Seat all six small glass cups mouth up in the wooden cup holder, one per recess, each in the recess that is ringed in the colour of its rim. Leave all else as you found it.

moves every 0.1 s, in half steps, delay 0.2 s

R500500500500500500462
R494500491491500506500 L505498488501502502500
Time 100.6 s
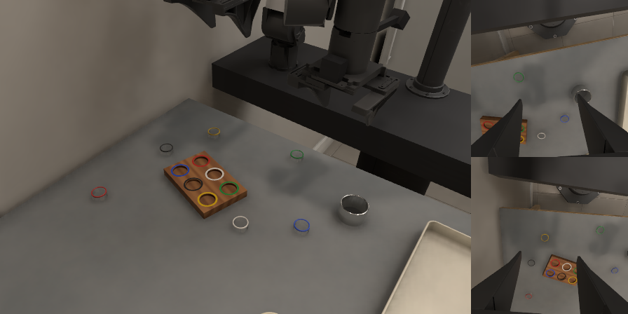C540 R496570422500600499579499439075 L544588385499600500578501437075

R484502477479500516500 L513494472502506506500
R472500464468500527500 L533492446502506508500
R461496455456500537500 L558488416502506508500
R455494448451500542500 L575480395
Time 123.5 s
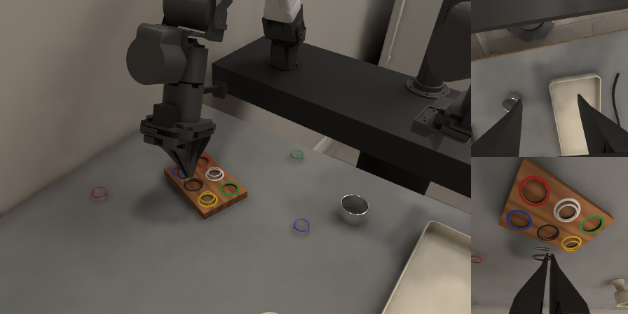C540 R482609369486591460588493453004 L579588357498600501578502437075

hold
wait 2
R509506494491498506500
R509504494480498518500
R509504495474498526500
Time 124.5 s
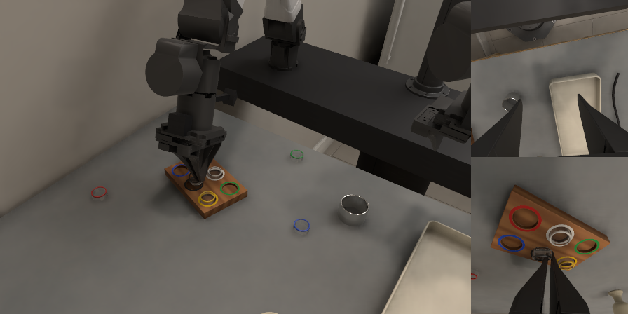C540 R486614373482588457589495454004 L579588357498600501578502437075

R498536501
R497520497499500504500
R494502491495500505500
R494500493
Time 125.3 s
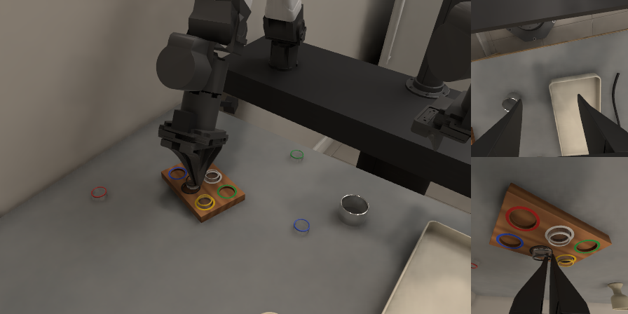C540 R484614370478584451589497454004 L579588357498600501578502437075

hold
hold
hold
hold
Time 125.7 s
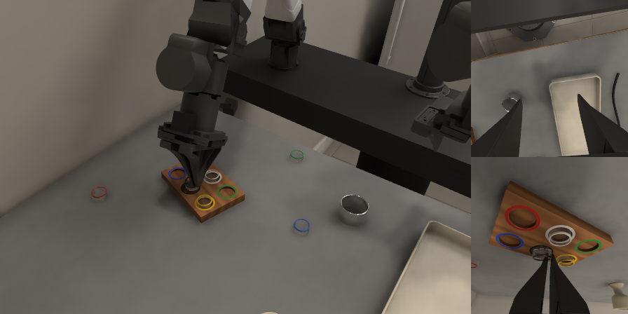C540 R483615369477584451589497454004 L579588357498600501578502437075

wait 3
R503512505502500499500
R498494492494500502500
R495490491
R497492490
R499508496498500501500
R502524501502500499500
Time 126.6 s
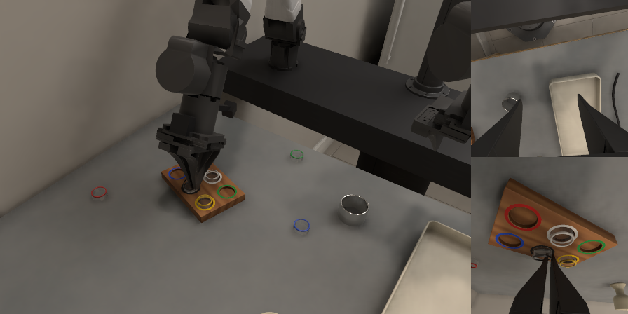C540 R483615369476583450589497454004 L579588357498600501578502437075

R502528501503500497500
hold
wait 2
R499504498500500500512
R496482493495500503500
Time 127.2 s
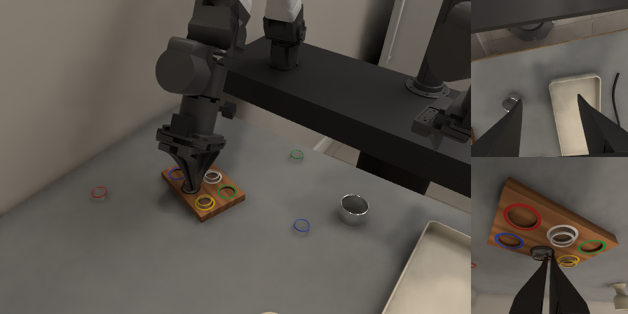C540 R483615368476583450589497454004 L579588357498600501578502437075

R492458486489500505500
R483438482486500508500
R464444483488504507500
R438458486493508506500
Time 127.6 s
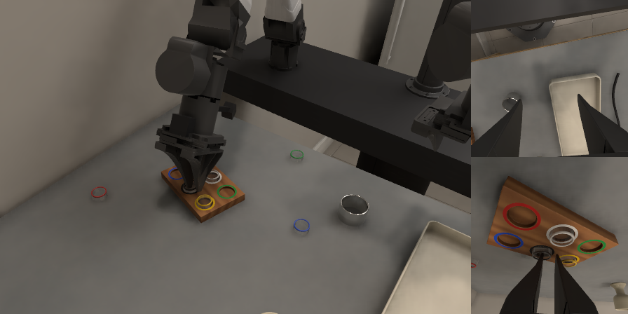C540 R482614368476583449588497454016 L579588357498600501578502437075

R398474484497514505500
R359484482501522504500
R333498489502524501500
R331512502506526498500
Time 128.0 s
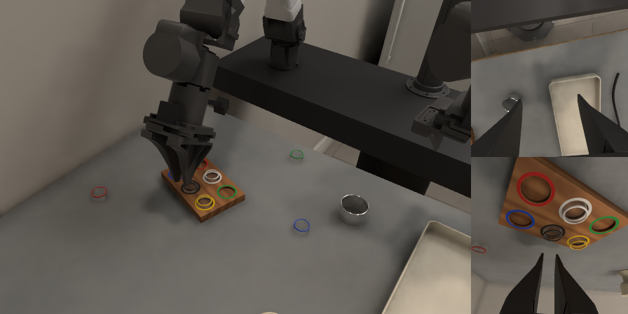C540 R472608365470579446586498448016 L579588357498600501578502437075

R351524517510522497500
R380528524509518495500
R417534522509512494500
R447538520511508493500
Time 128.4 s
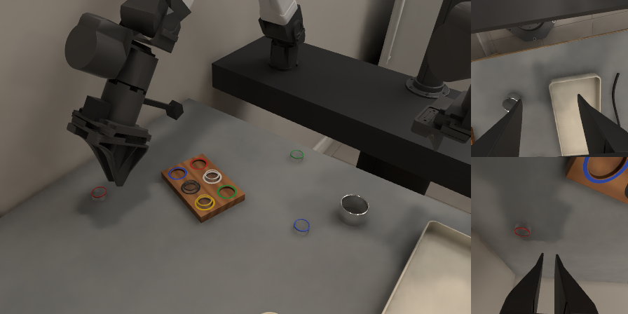C540 R447608364461578451577499437016 L579588357498600501578502437075

R476540517
R492538510510500491500
R500530506
R499522504
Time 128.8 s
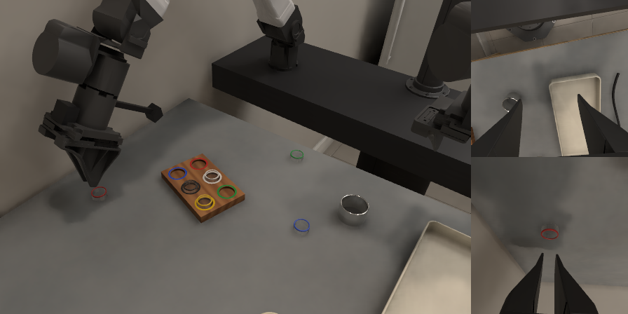C540 R440611366460580455574499433016 L579588357498600501578502437075

hold
hold
hold
R493528506504500499521
R490542509506502500500
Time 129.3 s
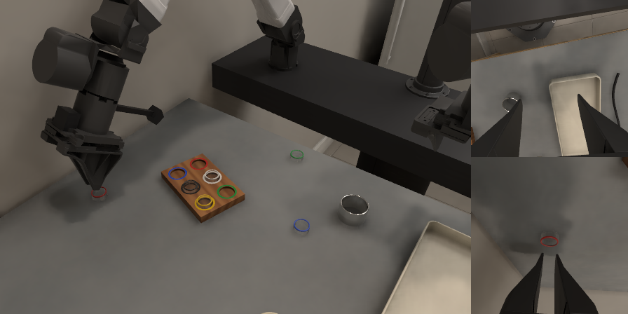C540 R441613366461581456574499433016 L579588357498600501578502437075

R492552510508504498500
R493556512508502498500
R492548510508502498500
hold
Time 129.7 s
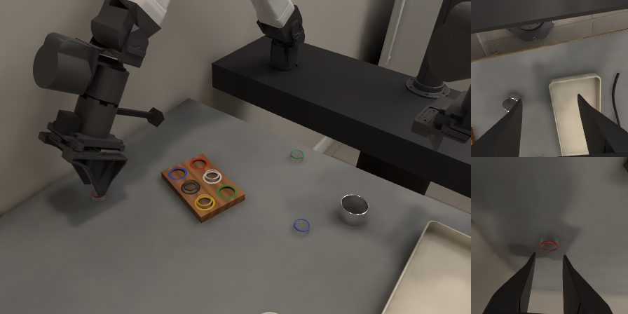C540 R441616367462582458574500433037 L579588357498600501578502437075

hold
hold
hold
R490506501501502502485
R492498500499500502500
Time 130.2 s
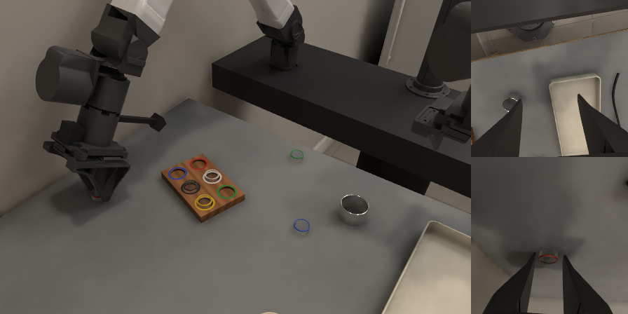C540 R441619368463583459574500433037 L579588357498600501578502437075

R491488498497500503500
R488476495495500505500
R490458494494500508500
R497440495492500508497
R516422498492496508500
R543408505493494506500
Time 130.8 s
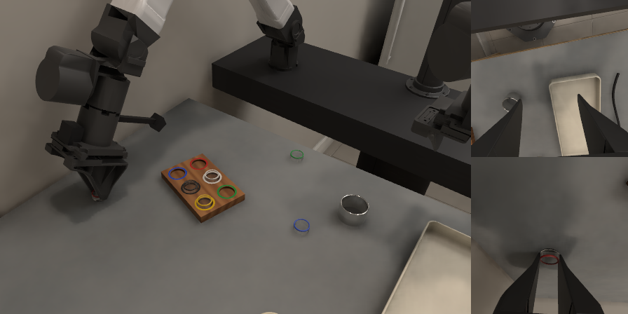C540 R441618367463583459574500433025 L579588357498600501578502437075

R581408516496488501500
R616424525503484495500
R645452538509480487500
R657480551516478483500
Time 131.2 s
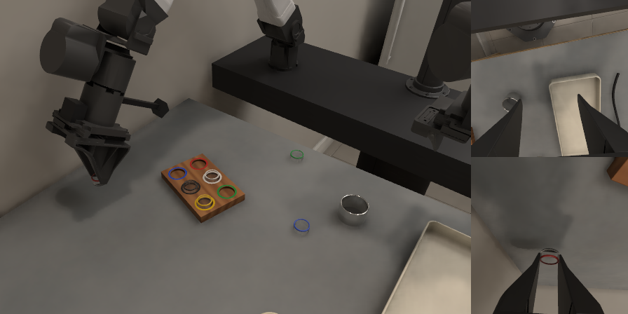C540 R447606368462580454576499435025 L579588357498600501578502437075

R655498570522480482500
R648510582524482481500
R632518583522484482500
R611526576523486484500
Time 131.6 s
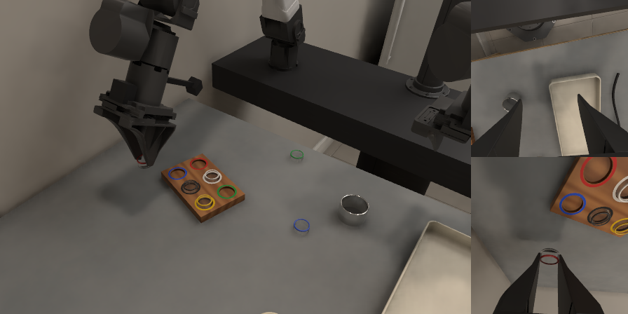C540 R467604375471585457583499444025 L579588357498600501578502437075

R587538564521490484500
R566548553521494484500
R548548541519496487500
R535542532515498488500
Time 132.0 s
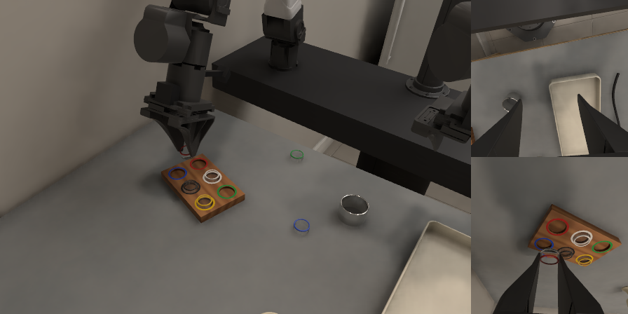C540 R480609384479591464586500449025 L579588357498600501578502437075

hold
R522530519
R521528517510500491500
hold
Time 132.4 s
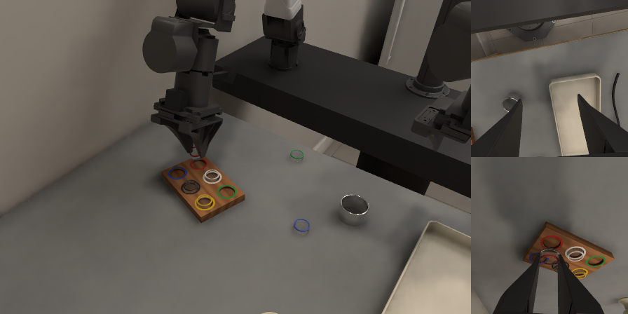C540 R482612386481593467586500449025 L579588357498600501578502437075

hold
hold
R511524503509500502500
R506530498508500508500
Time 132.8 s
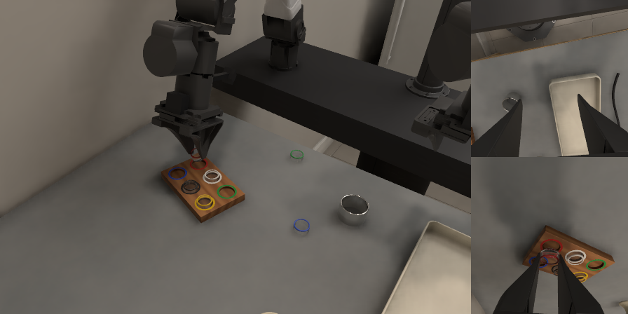C540 R483612386482593468586500449025 L579588357498600501578502437075

R506538500512500507500
R503544503512500505500
R500538506509502504500
R497528505
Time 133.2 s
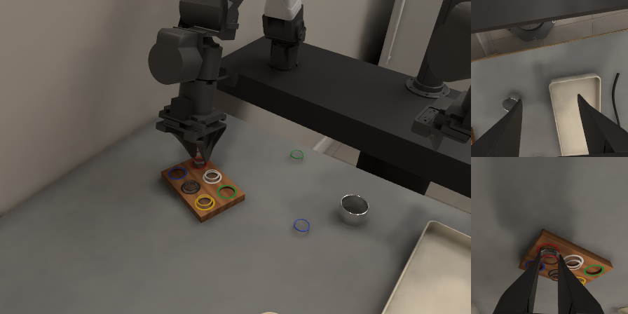C540 R484615386481594471587503451025 L579588357498600501578502437075

R492512494500502506500
R488498485494502508500
R485494483
R485496483
R489512489498502507500
R492526494502502506500
R493528496
R496528499503502503500
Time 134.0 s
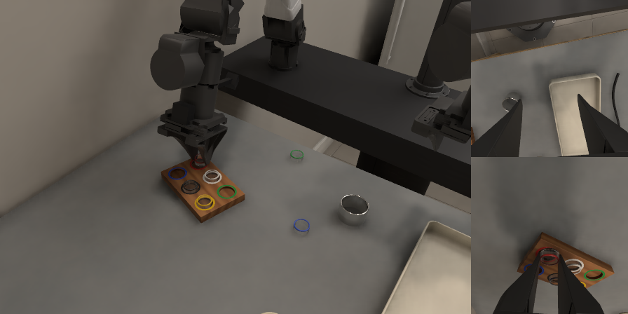C540 R483615386479593471587504451024 L579588357498600501578502437075

hold
hold
R497506497499502502513
R496488493495500503500
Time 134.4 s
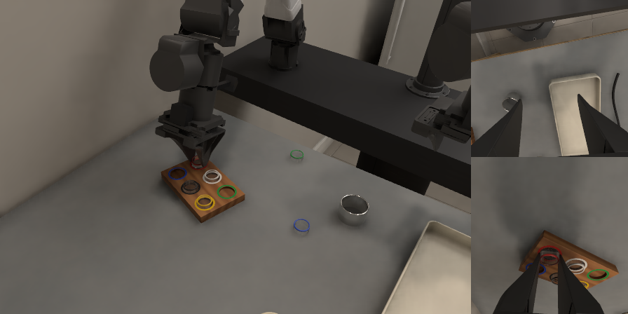C540 R483616385478593471587505450024 L579588357498600501578502437075

R498470486489500505500
R503452481483498505500
R523438469475492507500
R549432460467484509500
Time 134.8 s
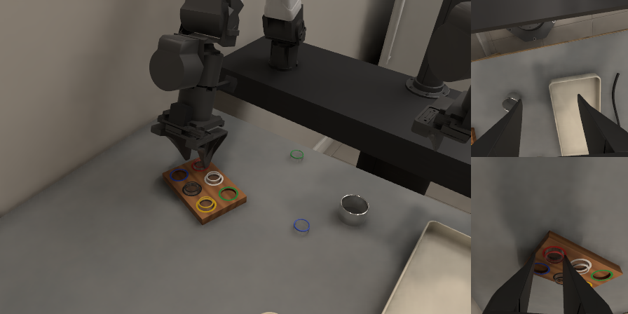C540 R482615385477593470587505450037 L579588357498600501578502437075

R595446460467474507500
R635468470468462504500
R659486484471456501500
R665494499473454499500
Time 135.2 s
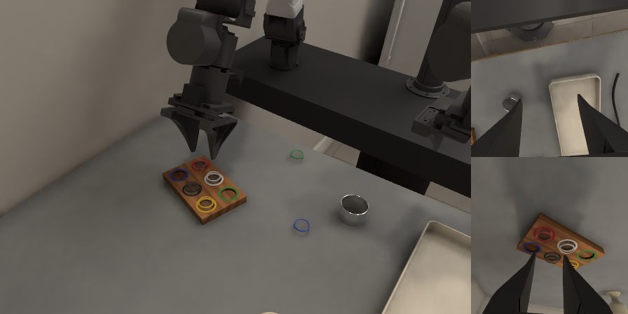C540 R491607381477587456591504458037 L579588357498600501578502437075

R659492513472454497500
R648488520472456495500
R629490525476460494500
R606500525482466494500
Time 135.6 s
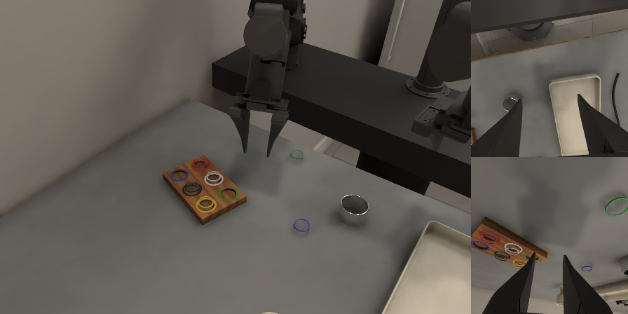C540 R515608384489583446598501481037 L579588357498600501578502437075

R578518527493476496500
R553536527503484495500
R533540524507490496500
R517534518507496496500
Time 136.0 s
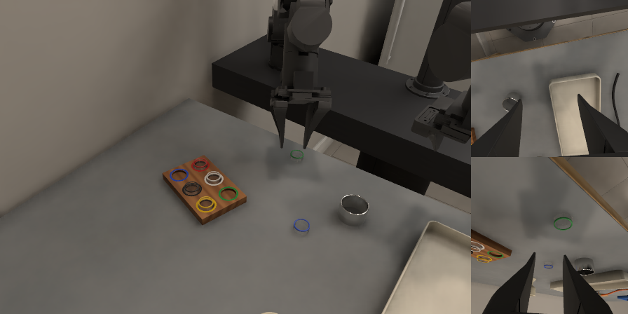C540 R528609389499581441600499497037 L579588357498600501578502437075

R511528511
hold
hold
hold
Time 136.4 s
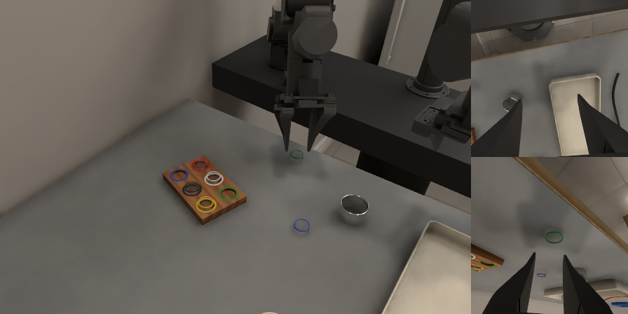C540 R529612391500583444600499498037 L579588357498600501578502437075

R509520512509498495500
R510530522515496494500
R511534526517496495500
R509534525517496495500
R509532525515498496500
